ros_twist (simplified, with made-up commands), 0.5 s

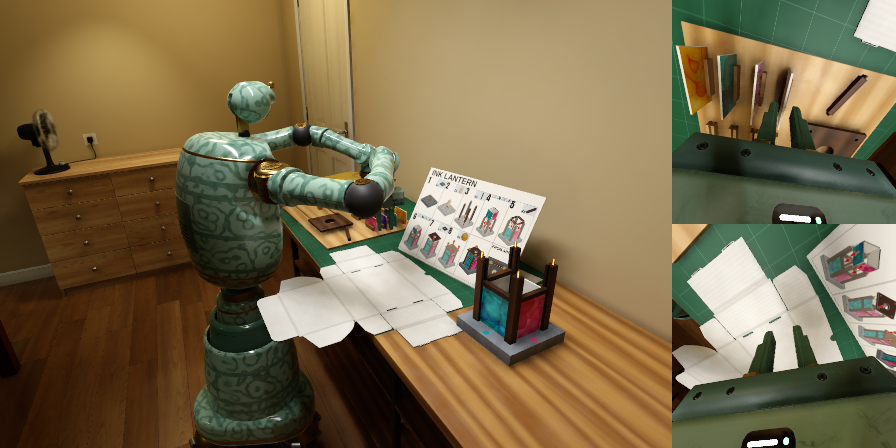R 400 -341 132, 0 0 -100, 90 -43 0, 26. L 518 -95 85, 0 -1 -100, -99 12 0, 18. Base. Camera -348 -1321 660, 46 80 -39, 85 -52 -6

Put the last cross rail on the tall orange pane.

right_twist: {linear: {x: 0.000, y: 0.000, z: 0.000}, angular: {x: 0.00, y: 0.00, z: 0.00}}
right_gripper: {position: 0.026}
left_twist: {linear: {x: 0.002, y: -0.001, z: -0.051}, angular: {x: 0.00, y: -0.01, z: 0.02}}
left_gripper: {position: 0.018}
cmd_vel: {linear: {x: 0.000, y: 0.000}, angular: {z: 0.000}}
